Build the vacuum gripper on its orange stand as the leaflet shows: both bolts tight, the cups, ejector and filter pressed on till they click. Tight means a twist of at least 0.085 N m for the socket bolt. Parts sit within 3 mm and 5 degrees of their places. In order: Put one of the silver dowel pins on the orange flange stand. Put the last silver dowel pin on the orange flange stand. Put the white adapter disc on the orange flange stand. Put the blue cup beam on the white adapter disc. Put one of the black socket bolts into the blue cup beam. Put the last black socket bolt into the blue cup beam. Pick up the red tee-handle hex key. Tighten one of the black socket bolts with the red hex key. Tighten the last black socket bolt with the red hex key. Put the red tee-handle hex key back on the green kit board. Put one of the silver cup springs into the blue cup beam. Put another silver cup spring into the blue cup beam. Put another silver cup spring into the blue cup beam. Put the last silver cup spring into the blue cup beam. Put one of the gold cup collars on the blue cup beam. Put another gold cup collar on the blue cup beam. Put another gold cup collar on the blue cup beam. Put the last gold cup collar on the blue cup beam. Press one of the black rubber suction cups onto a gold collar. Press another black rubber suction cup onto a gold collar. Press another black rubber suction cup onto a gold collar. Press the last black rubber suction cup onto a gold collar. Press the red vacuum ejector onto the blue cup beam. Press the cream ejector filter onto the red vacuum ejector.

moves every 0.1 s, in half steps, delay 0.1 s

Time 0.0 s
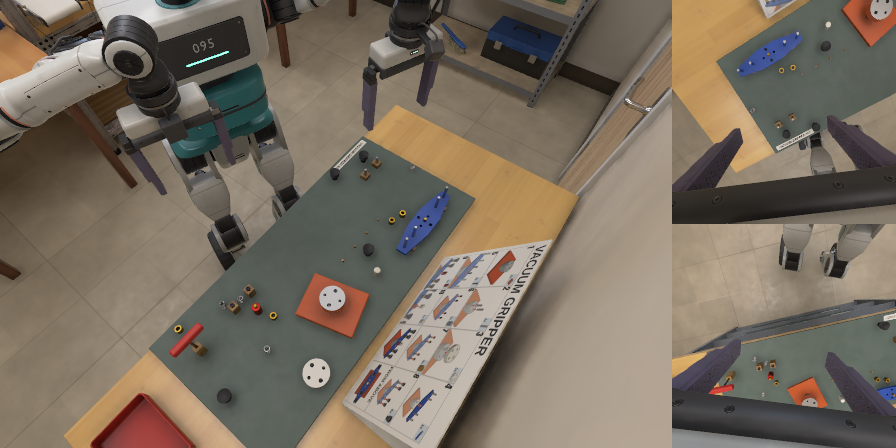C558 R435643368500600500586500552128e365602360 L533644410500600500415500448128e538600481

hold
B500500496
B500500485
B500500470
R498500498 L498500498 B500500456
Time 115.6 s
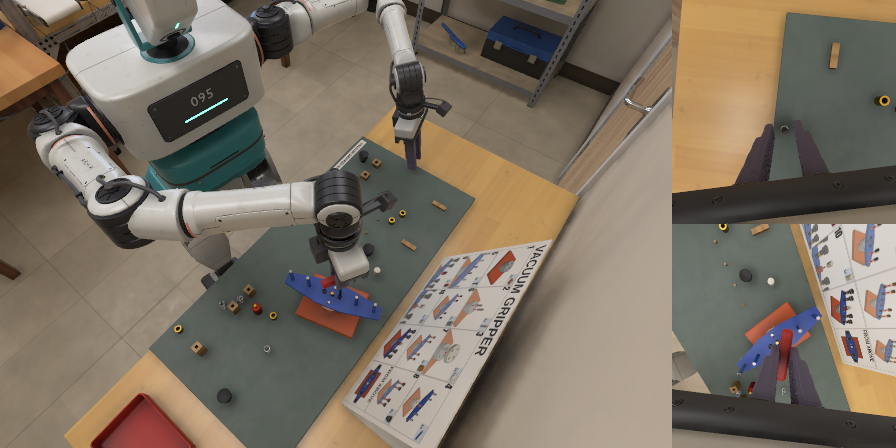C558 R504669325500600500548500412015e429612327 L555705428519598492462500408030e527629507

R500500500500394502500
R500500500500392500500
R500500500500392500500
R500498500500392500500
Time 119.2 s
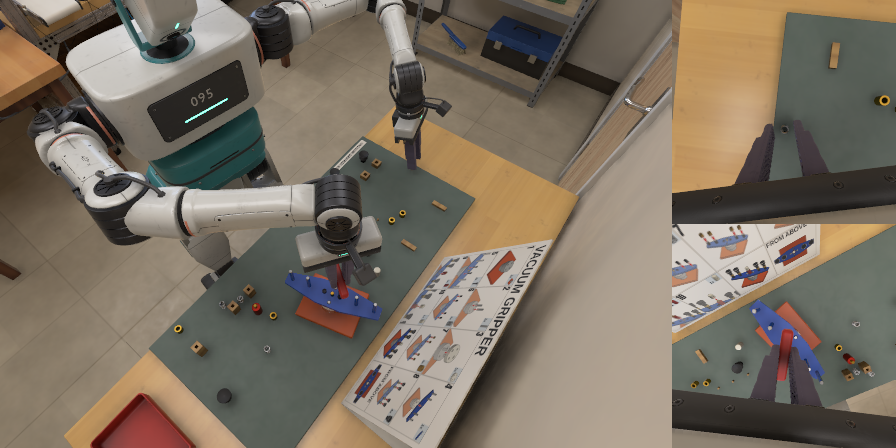C558 R504671326500600500402500480015e429609327 L555705428520598492462500408030e527629507

R500506500500608500500
R500506498500610500500
R500506500500602500500
R500504500500564500500
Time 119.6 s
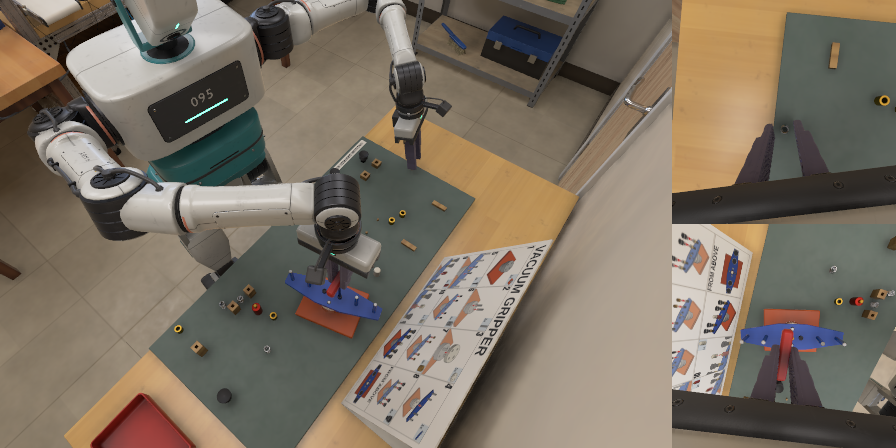C558 R504671326500600500418500558015e429608328 L555704428520598492462500408030e527629507

R500504500500524502500
hold
R500504500
hold
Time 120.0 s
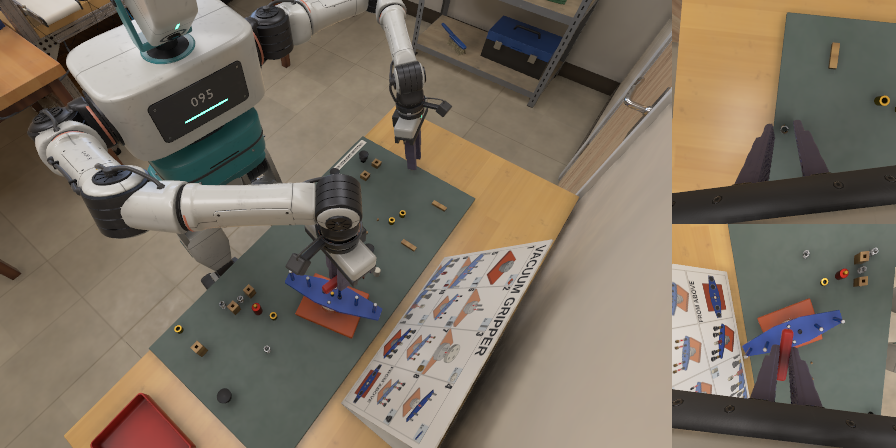C558 R504671326500600500438500578015e429607328 L555705428519598492462500408030e527630507

R500502500
R500498500
R500494500
R500490500500494500500
R500492500500456500500
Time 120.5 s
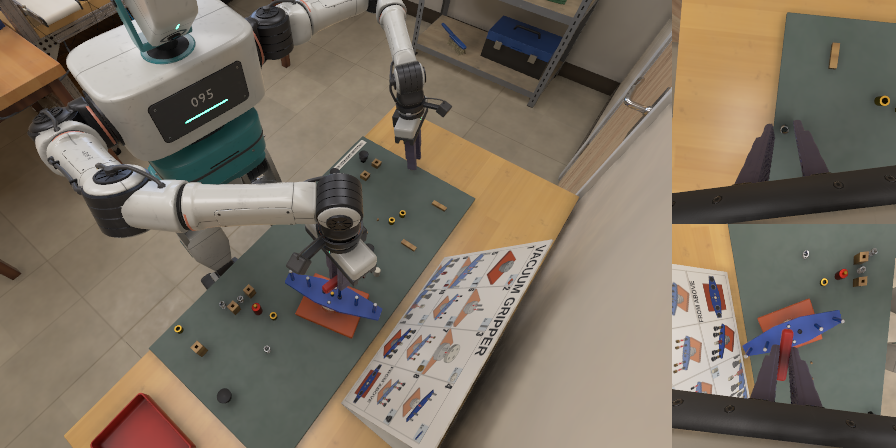C558 R504670326500600500437500578015e429607329 L555705428519598492462500408030e527630507

R500498500500414500500
R500500500500396500500
R500500498500394500500
R500500500500394500500
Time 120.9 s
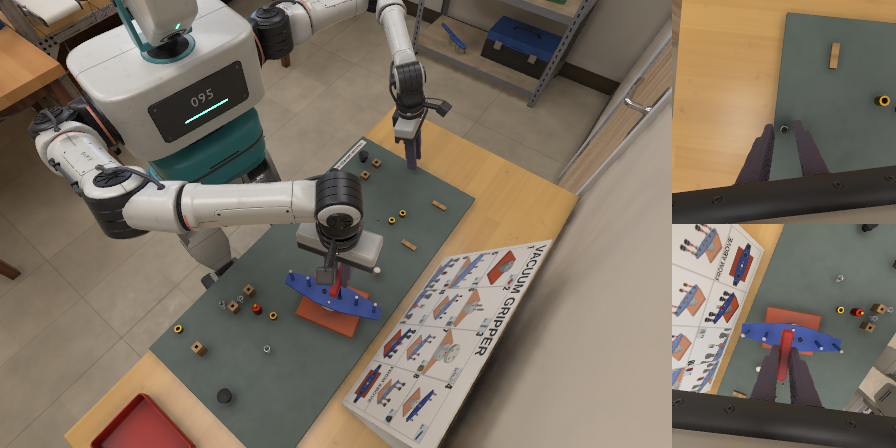C558 R504669326500600500403500526015e429608329 L555705428519598492462500408030e527630507

R500500500500394500500
R500500500500392500500
R500500500500392500500
R500500500502394500500
